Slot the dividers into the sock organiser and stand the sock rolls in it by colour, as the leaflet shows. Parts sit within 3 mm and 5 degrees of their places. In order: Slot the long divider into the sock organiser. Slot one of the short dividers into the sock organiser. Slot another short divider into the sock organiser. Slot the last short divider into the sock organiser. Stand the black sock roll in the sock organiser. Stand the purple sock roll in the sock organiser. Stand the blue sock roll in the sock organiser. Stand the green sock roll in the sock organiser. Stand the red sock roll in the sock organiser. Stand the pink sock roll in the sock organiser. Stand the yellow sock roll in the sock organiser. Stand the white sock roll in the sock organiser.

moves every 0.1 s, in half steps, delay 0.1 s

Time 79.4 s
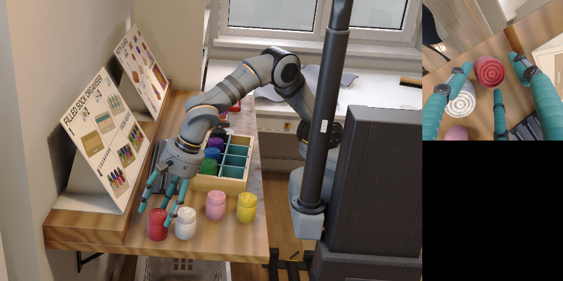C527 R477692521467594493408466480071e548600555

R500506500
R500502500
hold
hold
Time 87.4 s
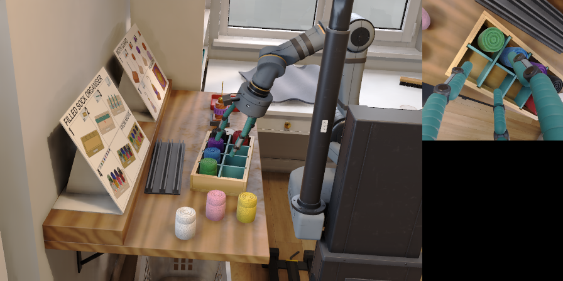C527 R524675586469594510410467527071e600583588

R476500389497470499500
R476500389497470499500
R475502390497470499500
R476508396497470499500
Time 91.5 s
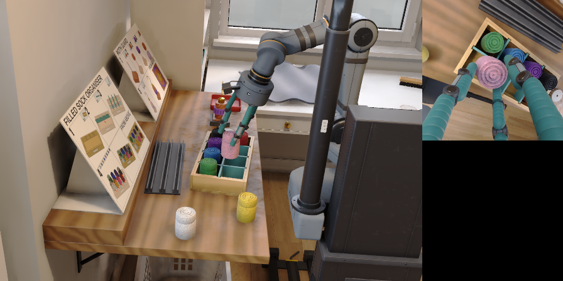C527 R526666595471595512413469539055e606583590

R526498611503534501500
R525502605502530499500
R519514585502522499500
R513524561503514501500
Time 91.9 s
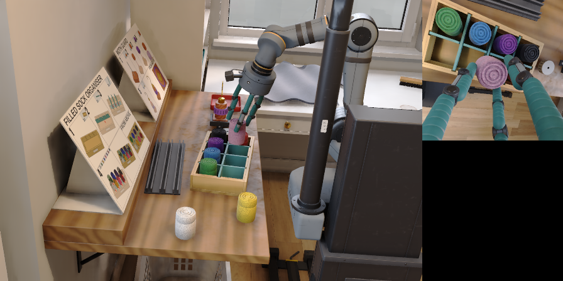C527 R532666619475595518425469558055e606583592

R507516529503508501500
R503506508
hold
hold
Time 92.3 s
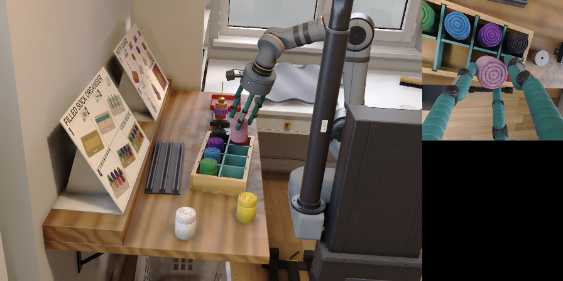C527 R533669624476595521428468562055e605583593

hold
hold
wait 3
R503526501
R503552501
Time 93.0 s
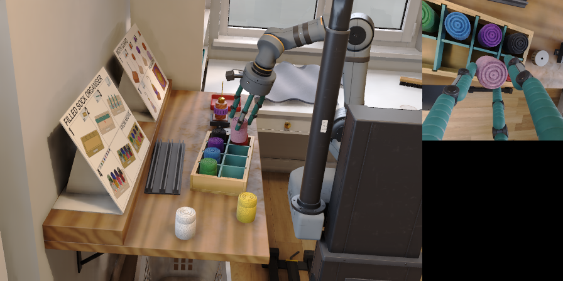C527 R533670624476595521428468561055e605583593

R502568499
R502570499
R502558499
R502542499
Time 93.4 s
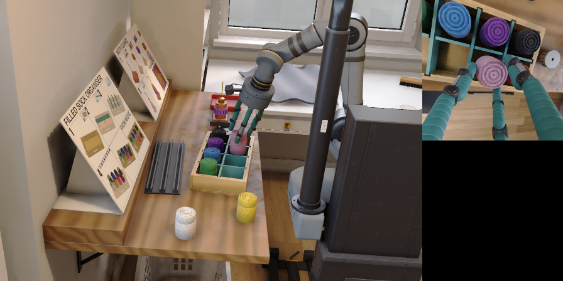C527 R533684624476595521428469562055e599584595

R502530499
R501524497
R499512498
R500504500498500501510
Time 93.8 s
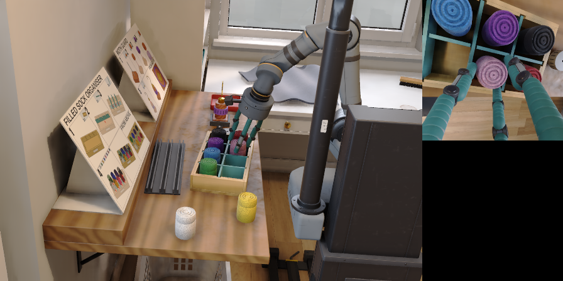C527 R533690624476595521428468562055e597584596

R500502500498500501508
R498500501
hold
hold
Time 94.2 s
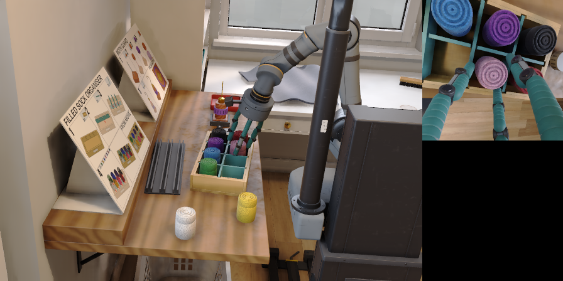C527 R533691624476595520428468562063e597585596

hold
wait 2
R502468499
R501438494502498499500
R502428473500492500500
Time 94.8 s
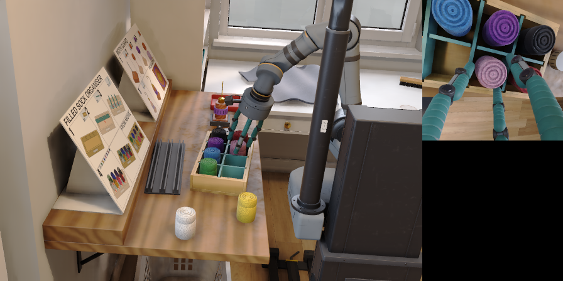C527 R533686624476595520428468562063e601584595

R503438448500484500508
R502462422499476498500
R502486404499472498500
R502498396499468498500
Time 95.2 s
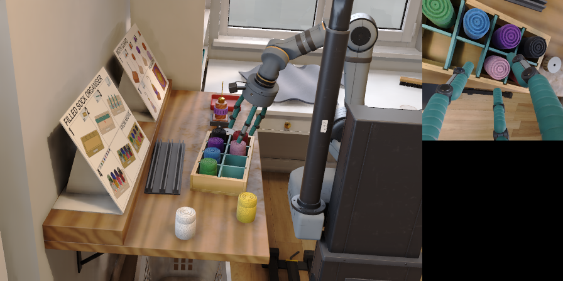C527 R534675611473595517420468551071e609583591

R503500394499468498500
R503500394499468498500
R503500394499468498500
R506502394496468498500
